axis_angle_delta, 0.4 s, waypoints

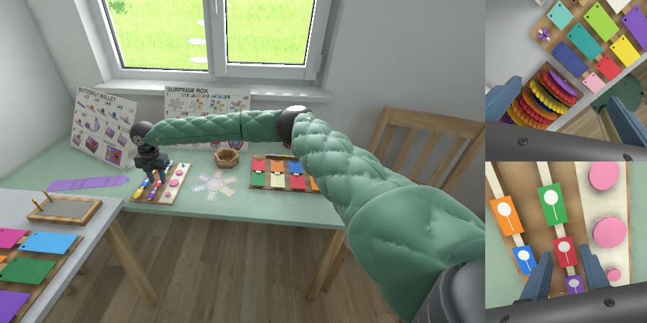R 871 -11 36, 0 0 -100, -52 -86 0, 35. L 434 612 378, 0 0 -100, 0 -100 0, 110. Head -25 37. Camera 139 -32 624, 72 -34 -60, -43 -90 1

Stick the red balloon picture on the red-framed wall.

right position: 0.0 0.0 -0.7; rotation: 0.02 -0.93 0.36 0.1
left position: 0.0 0.0 0.0
